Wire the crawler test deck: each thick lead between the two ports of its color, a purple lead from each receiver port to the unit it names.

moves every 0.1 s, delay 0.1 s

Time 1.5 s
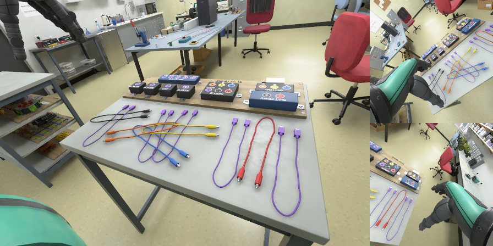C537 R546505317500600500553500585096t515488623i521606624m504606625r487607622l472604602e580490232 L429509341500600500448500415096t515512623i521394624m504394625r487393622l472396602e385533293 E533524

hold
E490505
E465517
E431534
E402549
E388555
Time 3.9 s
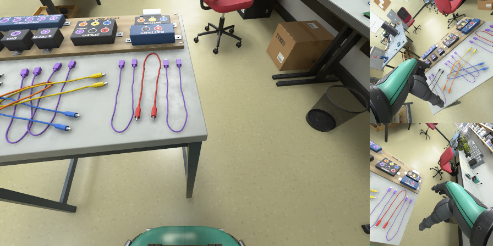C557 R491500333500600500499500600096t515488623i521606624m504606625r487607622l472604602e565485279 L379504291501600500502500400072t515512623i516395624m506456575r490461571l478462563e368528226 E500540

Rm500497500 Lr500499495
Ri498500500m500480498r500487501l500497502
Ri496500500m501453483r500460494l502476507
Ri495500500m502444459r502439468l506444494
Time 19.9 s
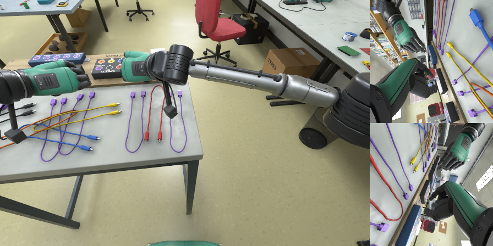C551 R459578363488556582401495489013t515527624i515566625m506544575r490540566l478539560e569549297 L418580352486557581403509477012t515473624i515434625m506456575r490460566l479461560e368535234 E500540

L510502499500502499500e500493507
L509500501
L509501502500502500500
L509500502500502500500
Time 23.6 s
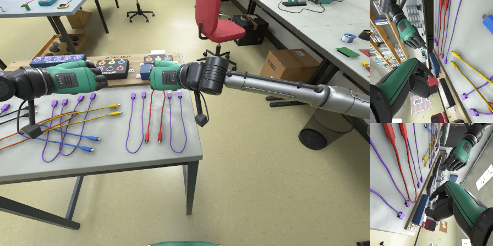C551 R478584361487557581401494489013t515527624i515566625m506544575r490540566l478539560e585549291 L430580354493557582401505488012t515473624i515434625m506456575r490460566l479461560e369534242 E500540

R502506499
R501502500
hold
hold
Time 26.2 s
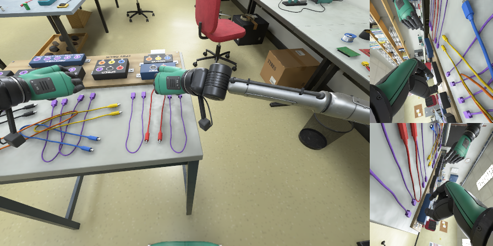C551 R480587360488557581401495489013t515527624i515566625m506544575r490540566l478539560e587551290 L411584352478559578406507467012t515473624i515434625m506456575r490460566l479461560e368536232 E500540

L509506503499499496500e500495508
L512505503500500496500e501493510
L516504504500501497500
L519503505500502497500
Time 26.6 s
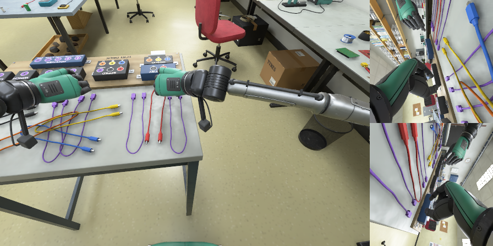C551 R480588361488557581401495489013t515527624i515566625m506544575r490540566l478539560e586552290 L415587354481560577406512467012t515473624i515434625m506456575r490460566l479461560e368535236 E500540

L522503505500502498500e502494518
L523501506500502498500e503494516
L525500506500503498500e504497516
L526499505500504499500e505500517
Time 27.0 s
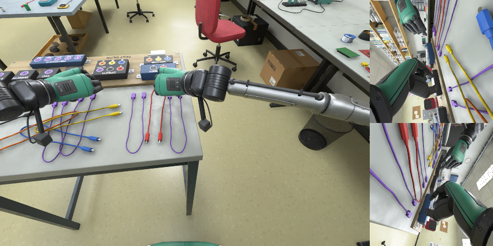C551 R480587360488557581401495489013t515527624i515566625m506544575r490540566l478539560e586551290 L424587356485561578406515470012t515473624i515434625m506456575r490460566l479461560e369532242 E500540

L526499504501504500500e505500517
L525498505501504500500e505497517
L524497505501505501500e506497517
L523497505501505502500e505500514
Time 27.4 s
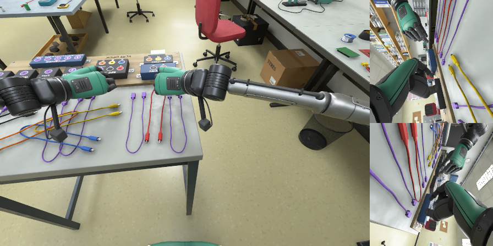C551 R480587360488557581401495489013t515527624i515566625m506544575r490540566l478539560e586551290 L434587358490561579404515476012t515473624i515434625m506456575r490460566l479461560e371531249 E500540

L522496503501504502500e505501513
L519497502501504502500e505499512
L517496502501504503500e505497511
L515496503501503503500e505497511
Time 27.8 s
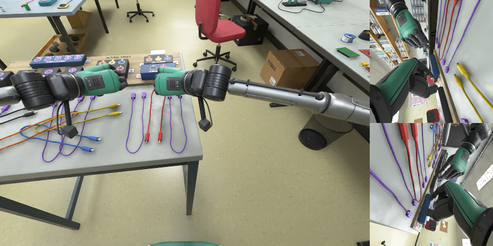C551 R480587360488557581401495489013t515527624i515566625m506544575r490540566l478539560e586551290 L442586359492560580403513481012t515473624i515434625m506456575r490460566l479461560e373531254 E500540

L513497502501503503500e504497509
L511498502501503503500e504498508
L509496502501502503500e503498506
L507497501501501503500e503498506
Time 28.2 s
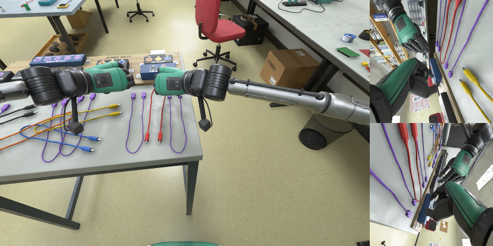C551 R480587361488557581401495489013t515527624i515566625m506544575r490540566l478539560e586551290 L448585360493558581401508486012t515473624i515434625m506456575r490460566l479461560e375530258 E500540

L506499500501501502500e502498504
L504498501501501502500e502496503
L503498501e497553490
L502499500500501501500e501498502
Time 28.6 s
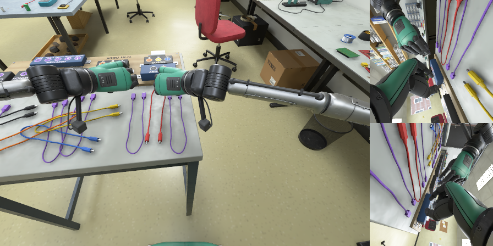C551 R480588361488557581401495489013t515527624i515566625m506544575r490540566l478539560e586551290 L450585361493557582401505487012t515473624i515434625m506456575r490460566l479461560e376529260 E500540

Le495556489
Le495556488
Le495557487
Le495557487
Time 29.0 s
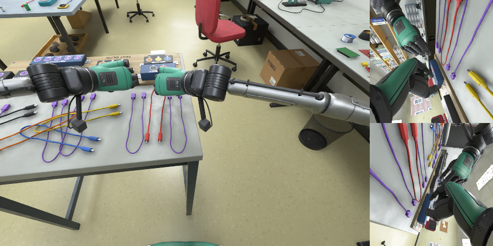C551 R480587360488557581401495489013t515527624i515566625m506544575r490540566l478539560e586551290 L450584361493557582401505488012t515473624i515434625m506456575r490460566l479461560e376528261 E500540

Le495557487
Le495557487
Le495557487
Le495557487
Le495557487
Le495557488
Le495557488
L500499501e495556488
Le495556488
Le495556488
Le495556488
Le495556488
Le495556488
Le495556488
Le495556488
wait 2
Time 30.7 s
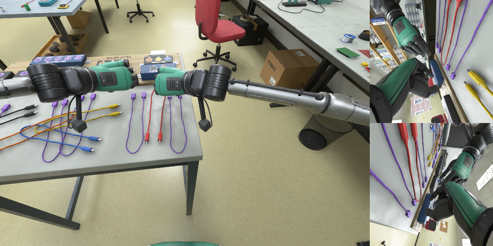C551 R480587361488557581401495489013t515527624i515566625m506544575r490540566l478539560e586551290 L450584361493557582401505488012t515473624i515434625m506456575r490460566l479461560e376528261 E500540

L496499496
L490499489
L483498481
L479498476
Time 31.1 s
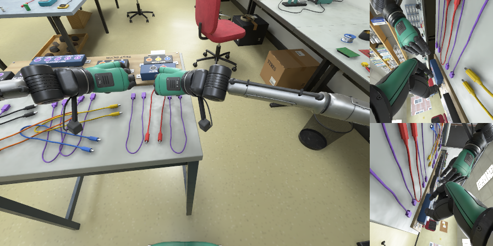C551 R480588360488557581401495489013t515527624i515566625m506544575r490540566l478539560e586551290 L448584360493557582401505488012t515473624i515434625m506456575r490460566l479461560e375528258 E500540

L476498474
L476499474
L477499474
L476499476499499501500
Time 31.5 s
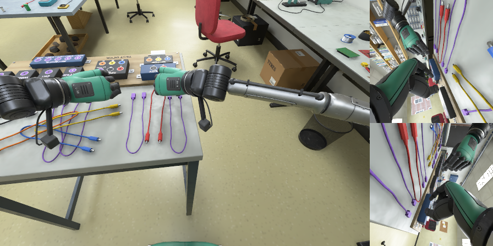C551 R480587361488557581401495489013t515527624i515566625m506544575r490540566l478539560e586551290 L438583349493556582401505488012t515473624i515434625m506456575r490460566l479461560e370527245 E500540

L480499477499500500500e495557454
L482499475499502499500
L477499470e516584445
L472498469e521559450
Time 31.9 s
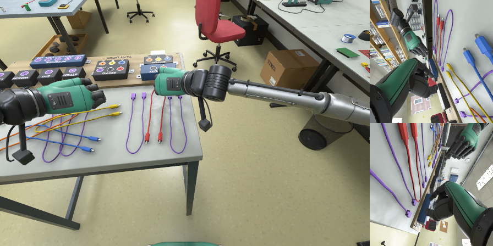C551 R480588361488557581401495489013t515527624i515566625m506544575r490540566l478539560e587551290 L430582339493557582401506488012t515473624i515434625m506456575r490460566l479461560e369547227 E500540

L473499472e520538459
L479499478
L484500485
L490500491
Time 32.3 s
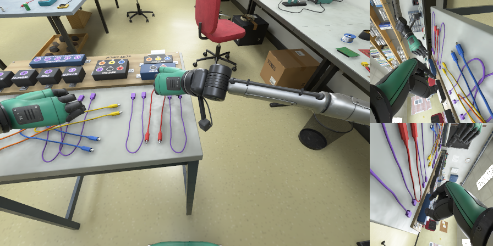C551 R480587360488557581401495489013t515527624i515566625m506544575r490540566l478539560e586551290 L421581329494556582401506488012t515473624i515434625m506456575r490460566l479461560e377565210 E500540

L495500496
hold
hold
hold
hold
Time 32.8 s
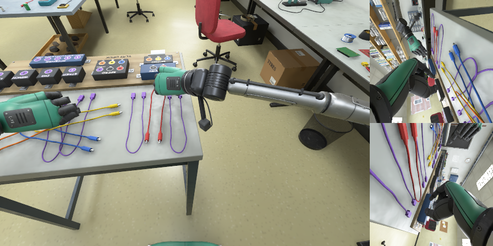C551 R480587360488557581401495489013t515527624i515566625m506544575r490540566l478539560e587551290 L419581327493557582401506488012t515473624i515434625m506456575r490460566l479461560e379567207 E500540

L501500500
L503500500
L504500500
hold
hold
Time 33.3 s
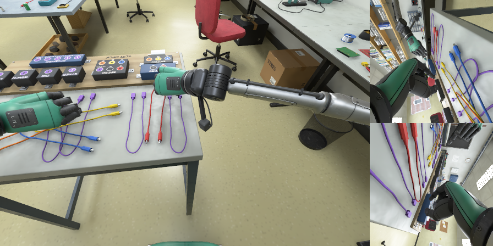C551 R480587360488557581401495489013t515527624i515566625m506544575r490540566l478539560e586551290 L420582327493557582401505488012t515473624i515434625m506456575r490460566l479461560e378567207 E500540

hold
L501496505
L501492512
L502487521500500498500
L504484527500500496500
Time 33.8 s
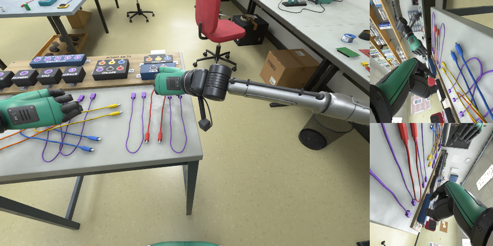C551 R480587360488557581401495489013t515527624i515566625m506544575r490540566l478539560e586551290 L420580329493557582401505488012t515473624i515434625m506456575r490460566l479461560e377565210 E500540

L507480535501501492500
L509479539502501489500e486468539
L510485533502500491500e488463533
L511494523501500495500e492466526
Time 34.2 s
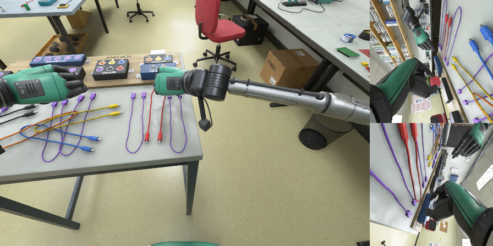C551 R480587360488557581401495489013t515527624i515566625m506544575r490540566l478539560e586551290 L422574340498557582402513488012t515473624i515434625m506456575r490460566l479461560e371556224 E500540

L512500516501500498500e496476521
L511500516501500498500e500491520
L510501516e503507517
L512503516e507522518
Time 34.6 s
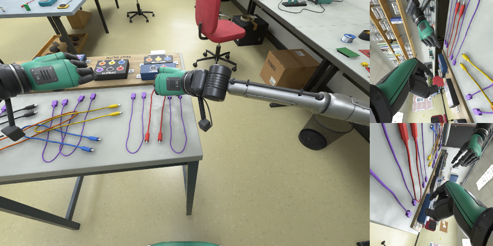C551 R480587361488557581401495489013t515527624i515566625m506544575r490540566l478539560e586551290 L427572351501556583403520488012t515473624i515434625m506456575r490460566l479461560e369546233 E500540

L523515516500500505500e511530524
L535528517499499511500e518538532
L540534515499499512500
L536533510499499509500
